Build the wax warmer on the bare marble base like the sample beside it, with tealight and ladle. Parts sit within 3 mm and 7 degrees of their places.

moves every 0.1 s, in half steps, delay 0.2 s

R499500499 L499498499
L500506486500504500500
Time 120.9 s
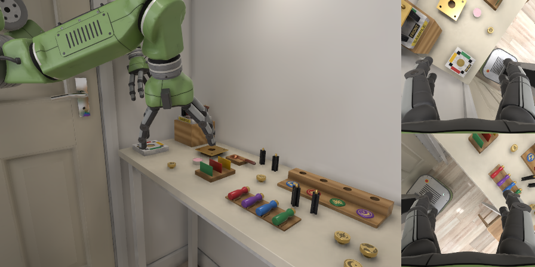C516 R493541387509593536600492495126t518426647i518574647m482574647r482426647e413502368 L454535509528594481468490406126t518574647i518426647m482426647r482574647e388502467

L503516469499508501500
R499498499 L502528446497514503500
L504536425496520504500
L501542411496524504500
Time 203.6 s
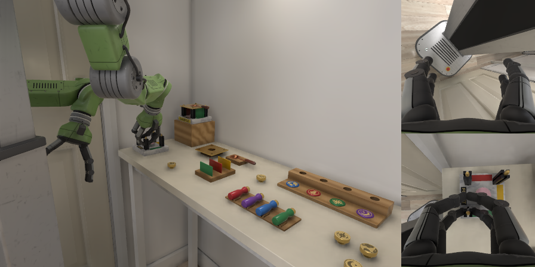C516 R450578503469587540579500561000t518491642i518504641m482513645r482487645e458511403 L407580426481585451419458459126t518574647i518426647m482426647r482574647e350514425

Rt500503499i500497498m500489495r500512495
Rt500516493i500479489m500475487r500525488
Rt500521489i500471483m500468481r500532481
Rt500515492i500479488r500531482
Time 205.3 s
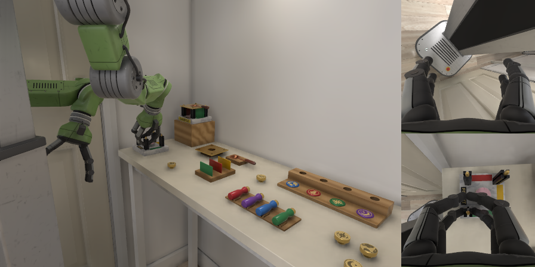C516 R450578503469587540579500561001t518489643i518506642m482514645r482486645e458511403 L406580426481585451419458459126t518574647i518426647m482426647r482574647e350514425

Rt500497501i500505501m500505501r500495501
Rm500501500r500499500
Rt500501500
Rt500501500
Rm500499500
R499496499t500501500i500499500
R499478499
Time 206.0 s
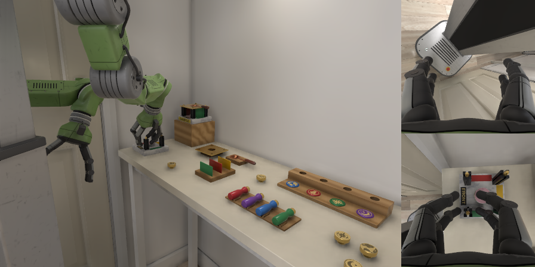C516 R450578503469587540579500561030t518477646i518523647m482523647r482478647e458511403 L407580426481585451419458459126t518574647i518426647m482426647r482574647e350514425

R500454497
R511428494499500499500
R528416488497500497500
R558438475491500494500
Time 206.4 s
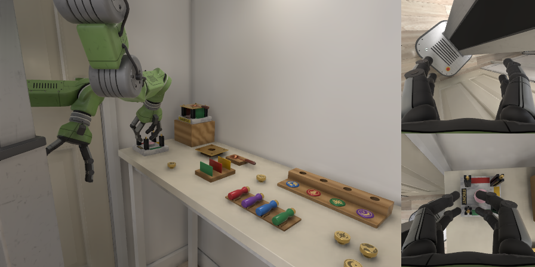C516 R450572503470587540579500561028t518478646i518522647m482522647r482478647e458510403 L407580426481585451419458459126t518574647i518426647m482426647r482574647e350514425

R584472462486500492500
R597494455483500489500
R600500455484498487500
R599502451484498487500e510502513 Le500498500
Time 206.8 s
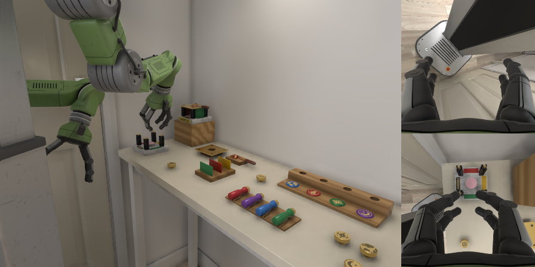C516 R464561497474590534580500561028t518478646i518522647m482522647r482478647e458507402 L406580426481585451419458459126t518574647i518426647m482426647r482574647e350514425

R597498450484500487500e511502514
R597498447483500486500e513498513
R596500445483500486500e514494514
R593500443484498487500e516496513
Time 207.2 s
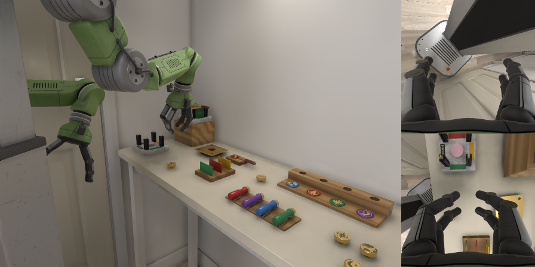C516 R485561487481595524579500561028t518478646i518522647m482522647r482478647e460507404 L407580426481585451419458459126t518574647i518426647m482426647r482574647e350513425

R593500440484498487500e517496511
R591500438483500486500e519498513
R590500437483500486500e520498511
R587502434484500487500e521502510
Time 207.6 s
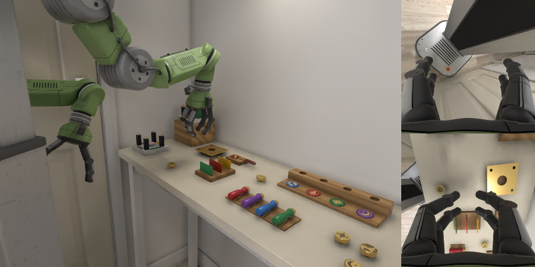C516 R505561475489599513578500562028t518478646i518522647m482522647r482478647e463506407 L407580426481585451419458459126t518574647i518426647m482426647r482574647e350513425

R583508436484500487500
R560538450487500490500
R539566468491498492500
R517570483
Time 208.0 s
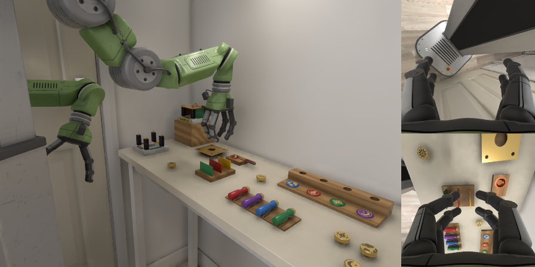C516 R523563462498600503578500562028t518478646i518522647m482522647r482478647e467506408 L407580426481585451419458459126t518574647i518426647m482426647r482574647e350514425

R504554493
R500530497
hold
R499500499
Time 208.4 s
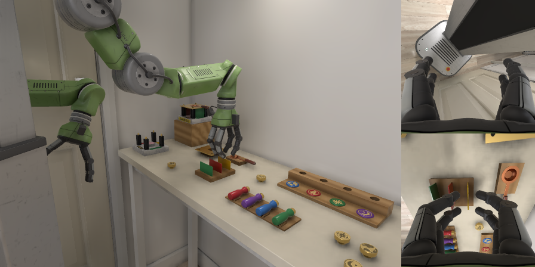C516 R526576459500600500578500563028t518478646i518522647m482522647r482478647e468509409 L407580426481585451419458459126t518574647i518426647m482426647r482574647e350514425

hold
hold
hold
R499514499t500504500i500495500m500495500r500505500
R499526499
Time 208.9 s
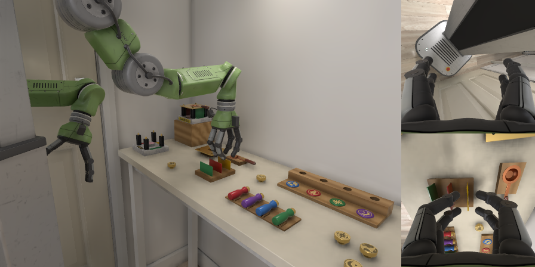C516 R527576459500600500578500563028t518478646i518522647m482522647r482478647e468509409 L407580426481585451419458459126t518574647i518426647m482426647r482574647e350514425

R499524499t500504500i500495500m500495500r500505500
R499514499t500504500i500495500m500494500r500505500
R497508500500500500500t500504500i500495500m500495500r500505500
Rt500504500i500495500m500494500r500505500
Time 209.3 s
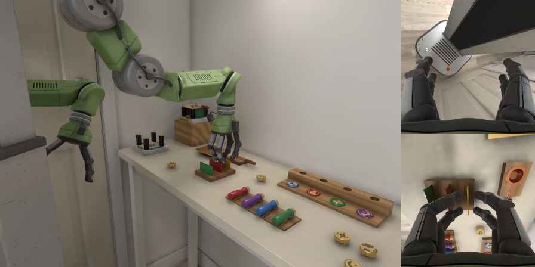C516 R527581459500600500578500563019t518482646i518517647m482517647r482483647e469510409 L407580426481585451419458459126t518574647i518426647m482426647r482574647e350514425

R499500499t500504501i500495500m500494500r500505500
Rt500504501i500495500m500494500r500505500
R499500499t500505500i500495500m500494500r500505500
Rt500506500i500494500m500495500r500505500
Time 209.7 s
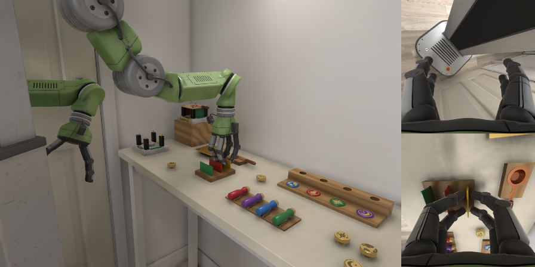C516 R526582459500600500578500563009t518487647i518512647m482511647r482488647e469510409 L407580426481585451419458459126t518574647i518426647m482426647r482574647e350514425

R499500499t500506500i500495500m500499500r500501500
Rt500505497i500492496m500491495r500508496
Rt500514492i500479488m500477487r500522488
Rt500522486i500468478m500466478r500533479
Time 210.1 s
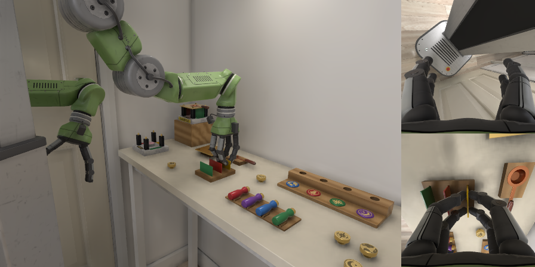C516 R526582459500600500578500563000t518492648i518508648m482507648r482491647e469510409 L407580426481585451419458459126t518574647i518426647m482426647r482574647e350514425

Rt500524485i500467477m500465476r500535477
hold
hold
hold
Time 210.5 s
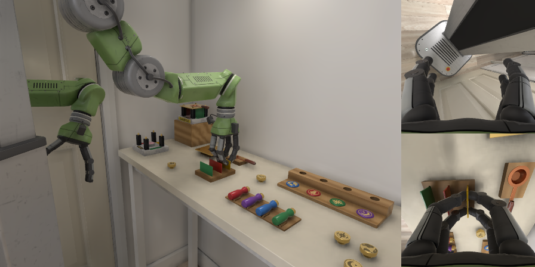C516 R526582459500600500578500563000t518493646i518506646m482505646r482493646e469510409 L407580426481585451419458459126t518574647i518426647m482426647r482574647e350514425

hold
R499498499
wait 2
R499490499
R499482499
R499472499
R499466499
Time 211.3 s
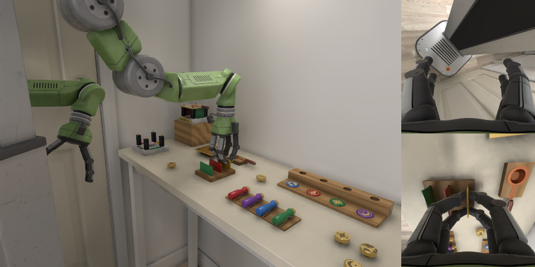C516 R526581459500600500578500563000t518493646i518506646m482505646r482493646e469510409 L407580426481585451419458459126t518574647i518426647m482426647r482574647e350514425

R499468499
R497478497
R499488499
hold
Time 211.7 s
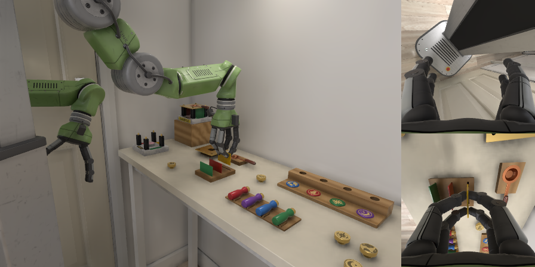C516 R526575459500600500578500563000t518493646i518506646m482505646r482493646e468509409 L407580426481585451419458459126t518574647i518426647m482426647r482574647e350514425

hold
R499478501
R494456509
R481448534
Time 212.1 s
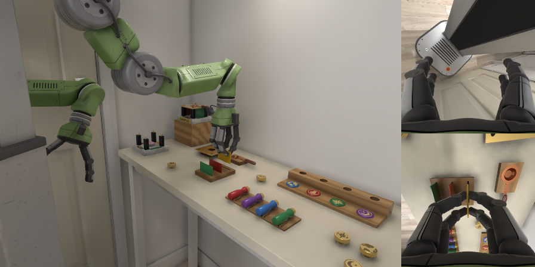C516 R526574459500600500578500563000t518493646i518506646m482505646r482493646e468508409 L407580426481585451419458459126t518574647i518426647m482426647r482574647e350514425

R467456560497500500500
R456472580
R449486590497502497500
R441496588
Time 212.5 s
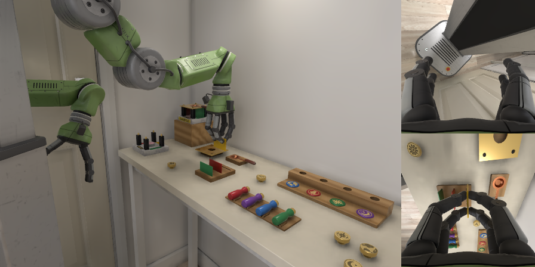C516 R522564468501600499578500563000t518493646i518506646m482505646r482493646e469506411 L407580426481585451419458459126t518574647i518426647m482426647r482574647e350514425

R439496585499500499500
R431496581499500499500
R427496577499500499500
R423496573499500499500
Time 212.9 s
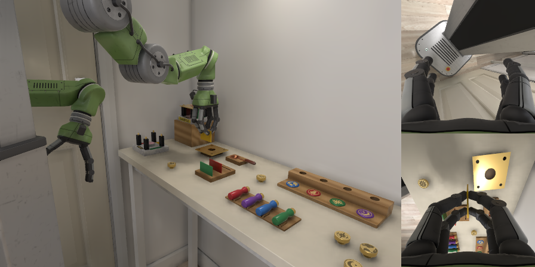C516 R507563489503600496578500562000t518493646i518506646m482505646r482493646e470502423 L407580426481585451419458459126t518574647i518426647m482426647r482574647e350514425

R421494569
R416496563500500500500
R411496559497500500500
R410496555
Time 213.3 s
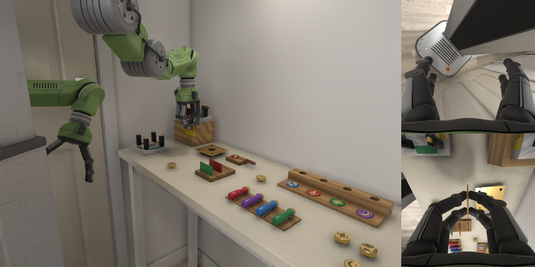C516 R493563502504600495579500562000t518493646i518506646m482505646r482493646e468500430 L407580426481585451419458459126t518574647i518426647m482426647r482574647e350514425

R407494552499500499500
R406496545499502499500
R408496539
R428500528500500500500
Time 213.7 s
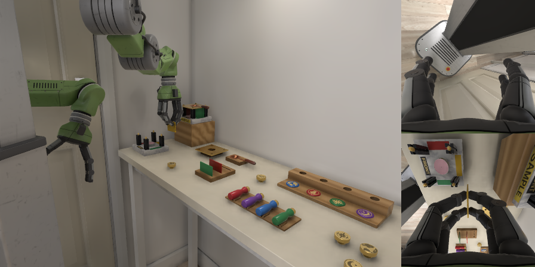C516 R474562514505600492579501562000t518493646i518506646m482505646r482493646e463496440 L407580426481585451419458459126t518574647i518426647m482426647r482574647e350514425

R453504516
R479504507500500500500
hold
hold
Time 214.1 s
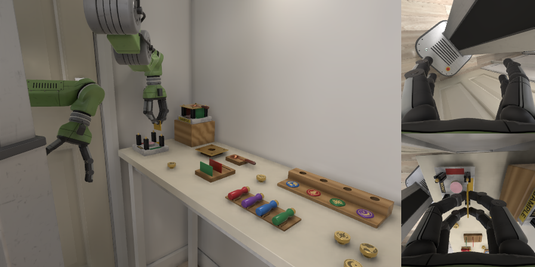C516 R460563519506599492579501561000t518493646i518506646m482505646r482493646e457493447 L406580426481585451419459459126t518574647i518426647m482426647r482574647e350514425

hold
R500498497
hold
R500502497
